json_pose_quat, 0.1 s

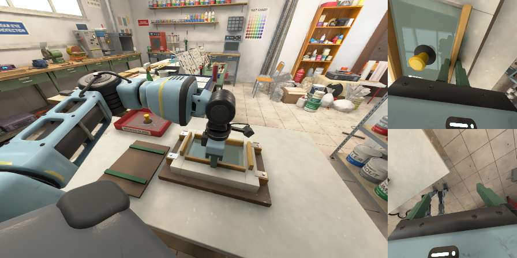R 429 -350 197, 0 0 -100, 0 -100 0, 110. L 475 162 72, 1 0 -100, -94 -34 -1, 16. Base. Camera 194 50 423, 66 46 -59, 57 -82 0
{"right": {"position": [0.429, -0.350, 0.197], "rotation": [0.000, 1.000, -0.001, 0.000], "gripper": 0.110}, "left": {"position": [0.475, 0.162, 0.072], "rotation": [0.002, -0.819, 0.574, -0.004], "gripper": 0.016}, "base": [0.000, 0.000, 0.000]}

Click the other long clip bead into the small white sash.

{"left": {"gripper": 0.032}}
